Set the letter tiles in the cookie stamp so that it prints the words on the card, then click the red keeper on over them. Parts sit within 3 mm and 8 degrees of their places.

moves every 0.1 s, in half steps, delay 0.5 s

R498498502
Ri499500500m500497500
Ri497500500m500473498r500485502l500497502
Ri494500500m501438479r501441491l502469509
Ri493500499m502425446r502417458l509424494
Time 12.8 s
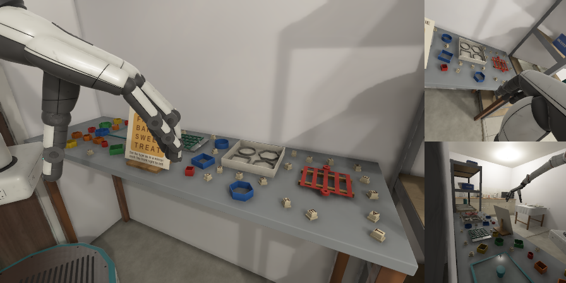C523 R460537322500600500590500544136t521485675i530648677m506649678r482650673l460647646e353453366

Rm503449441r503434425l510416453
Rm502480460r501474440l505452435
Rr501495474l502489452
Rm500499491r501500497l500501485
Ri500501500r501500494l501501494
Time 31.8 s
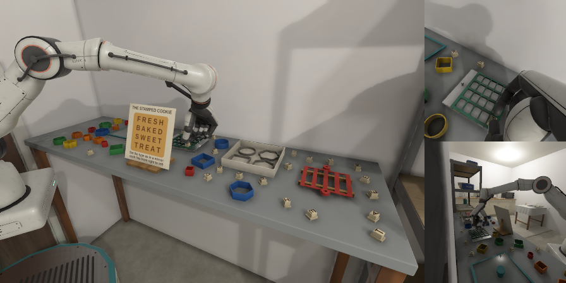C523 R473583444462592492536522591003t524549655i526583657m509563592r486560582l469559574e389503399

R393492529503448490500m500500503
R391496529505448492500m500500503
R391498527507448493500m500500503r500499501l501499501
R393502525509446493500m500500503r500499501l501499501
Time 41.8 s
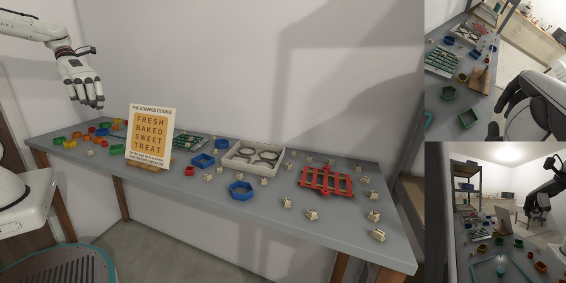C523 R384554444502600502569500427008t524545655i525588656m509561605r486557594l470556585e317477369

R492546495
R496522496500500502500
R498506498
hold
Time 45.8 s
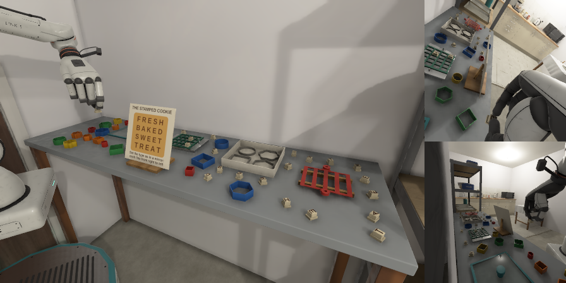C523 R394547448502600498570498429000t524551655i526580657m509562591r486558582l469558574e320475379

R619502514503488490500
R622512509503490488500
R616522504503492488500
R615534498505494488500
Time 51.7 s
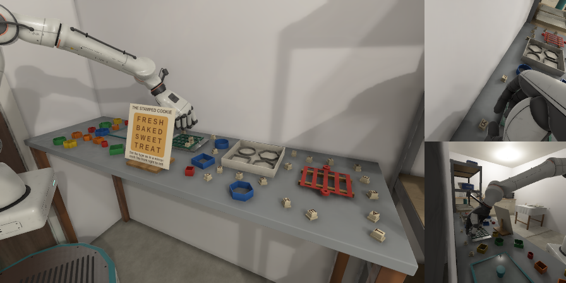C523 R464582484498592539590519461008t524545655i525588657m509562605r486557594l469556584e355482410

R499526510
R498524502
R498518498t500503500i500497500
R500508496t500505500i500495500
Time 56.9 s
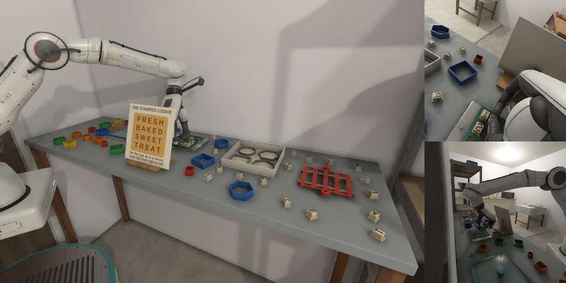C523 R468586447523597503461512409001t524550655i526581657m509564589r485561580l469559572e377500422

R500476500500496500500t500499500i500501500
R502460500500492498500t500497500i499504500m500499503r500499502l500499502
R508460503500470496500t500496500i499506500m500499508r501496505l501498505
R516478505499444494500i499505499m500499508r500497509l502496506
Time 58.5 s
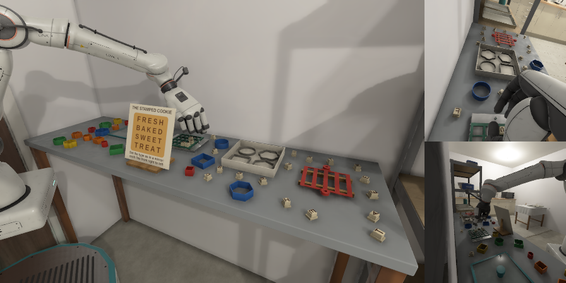C523 R485578458511595531576512436008t524545655i525588657m509562604r486557593l470555584e362485409

R511512507
hold
hold
hold
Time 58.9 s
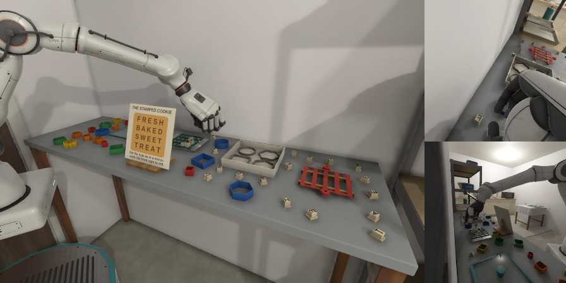C523 R496580465504594534590511457008t524545655i525588657m509562605r486557594l470556585e371491410

R501508512
R504520522500502500500
R504528520
R501528510
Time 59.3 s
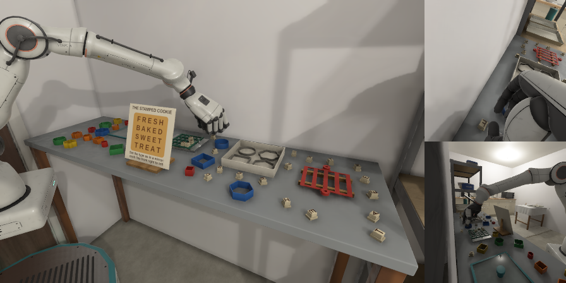C523 R498582466505594535589511457008t524545655i525588657m509562605r486557594l470556585e372492411

R500524502
R498518498t500503500i500497500
R498508498t500505500i500495500
R498502498i500495500
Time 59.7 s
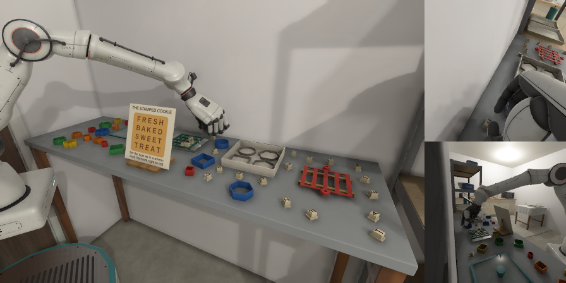C523 R499586470505594535589511456008t524545655i525588657m509562605r486557594l470556585e375494413

Rt500503500i501495500
Rt500503500i501495500
Rt500503500i500495500
Rt500500499i500498499
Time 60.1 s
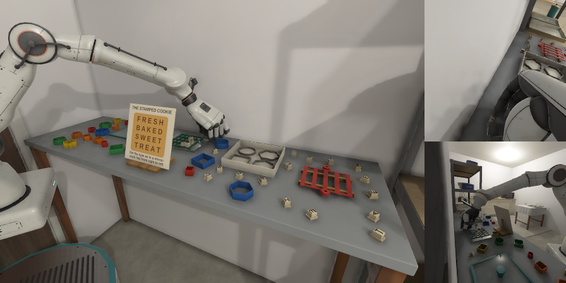C523 R499590470506594535589511456004t524548655i525586657m509562605r486557594l470556585e376495414

R498496498t501503497i501496497m500500497r500500497l500500498
R498476498t501506496i501494496m500499495r500500496l501500496
R494454497t501508496i501494496r500500496
R477446488500490498500t501509496i501493496m500500495r500500496l501501496
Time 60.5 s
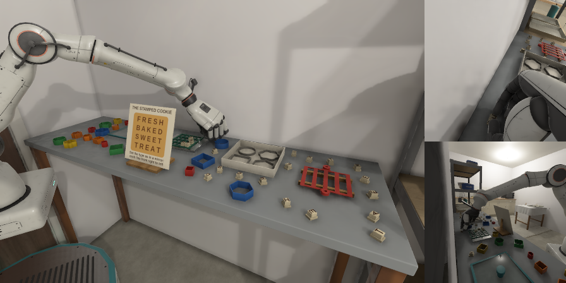C523 R499590470506594535589511456000t524550656i526582658m509562605r486557594l470556585e376495414

R460454480498478500500m500500495r500500496l501501496
R464470479494462499500m500500496r500501496
R475484488492450499500m500500496r500501496l500501497
R485494491492448499500m500500496r500501496l500501497
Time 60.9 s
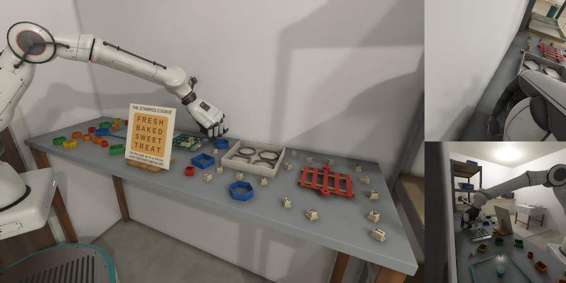C523 R498585470506593535589511456000t524550655i526581657m509561601r486557590l470556581e374494413

R489496493494448497500m500500496r499501496l500501497
R488498495494448497500m500501497l500501497
R488498495494446497500m500501497r499502498
R488498495496446496500m500502498r500502498l500501498
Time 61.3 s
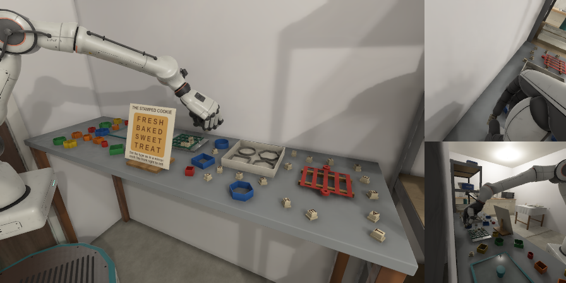C523 R491579466498595532598508480000t524550655i526581657m509561595r486557585l470557577e368488408

R488500495496444496500
R490500497496444496500i501493497r500502499
R490500497497440494500
R490502497499436492500
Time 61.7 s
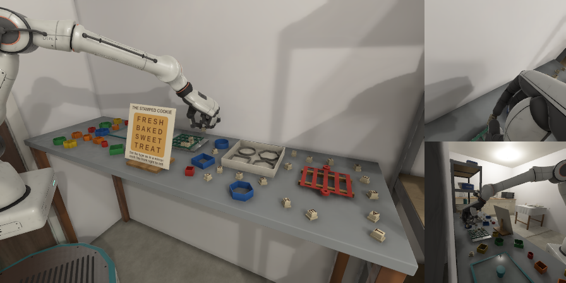C523 R488579465489597523598506518001t524550655i526581657m509562590r486558581l469559573e370488405

R490502497499436492500
R492506497499442494500
R494506499500450496500
R494506499500460496500
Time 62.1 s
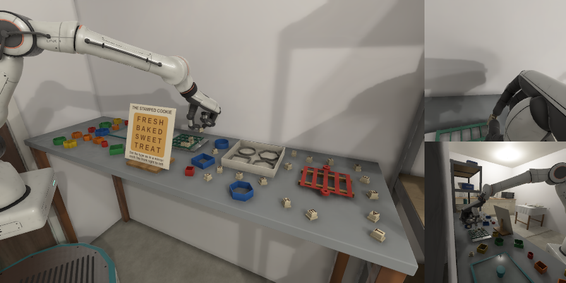C523 R486579464486598513582504557001t524550655i526581657m509564589r486561580l469559572e374491403

R496506498500472498500
R496504498502484500500
hold
hold
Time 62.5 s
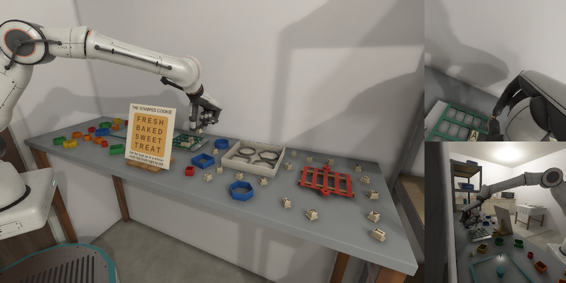C523 R484580463488599506550501586001t524550655i526581657m509564589r486561580l469559572e382496403

R498498500
R498506500
R498512500502502502500
R498514500
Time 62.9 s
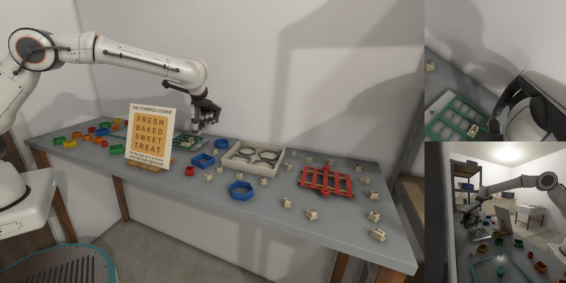C523 R484581463489599504538500593001t524550655i526581657m509564589r486561580l469559572e385499403

R498512498500502500500
R496508498
R496504500
R496502498
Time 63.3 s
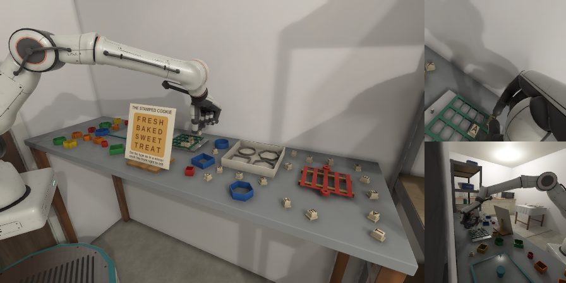C523 R484582463488599505538500592001t524550655i526581657m509564589r486561580l469559572e385500403

R492500497
R494500497
R498502500500500504500
R502504500497500512500
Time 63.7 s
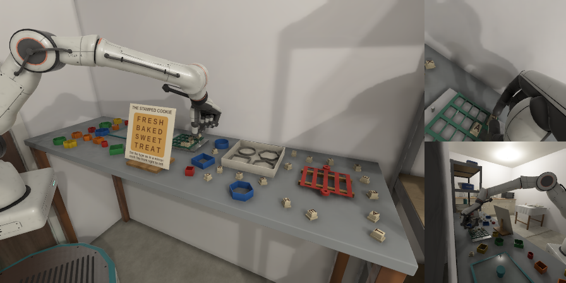C523 R483585463488599505539500592001t524550655i526581657m509564589r486561580l469559572e385500403

R504504500496500518500
R502504500499500512500
R500500498500500504500
hold
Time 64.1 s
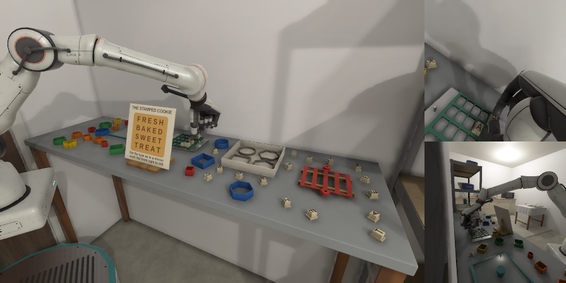C523 R483585463487599505539500592001t524550655i526581657m509564589r486561580l469559572e385500403

hold
R502478498500504504500
R506460499499506508500
R508470499499508510500
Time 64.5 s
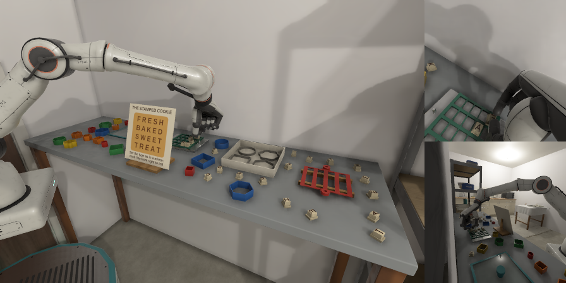C523 R483586463479598504539505592000t524551654i526581657m509564589r486561580l469559572e390505404

R506498499499508510500
hold
R500500500500502502500
hold
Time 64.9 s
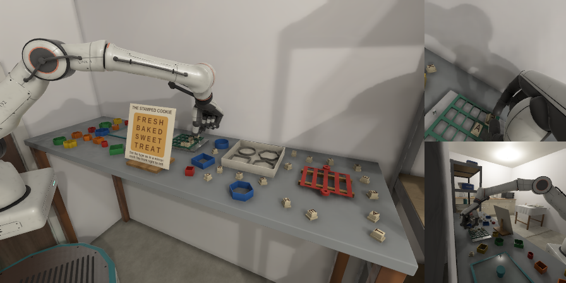C523 R484582463476597504541507591000t524551654i526581657m509564589r486561580l469559572e391506404

hold
R498500500
hold
hold
